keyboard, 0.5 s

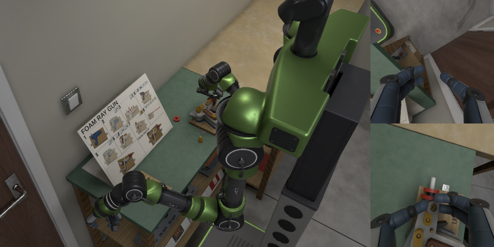R 168 1193 1303, 25 92 29, 95 -17 -28, 12, tips 0 -16 129, 12 11 129, -12 16 130. L -248 1145 593, -25 97 3, -89 -22 -39, 30, tips 0 24 146, 12 -24 146, -12 -23 146. Base. Camera 1281, 2 73 68, 100 -3 0

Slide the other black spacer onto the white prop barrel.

R> d27 f27 w46 k40 e2 j23 x12 L> w1
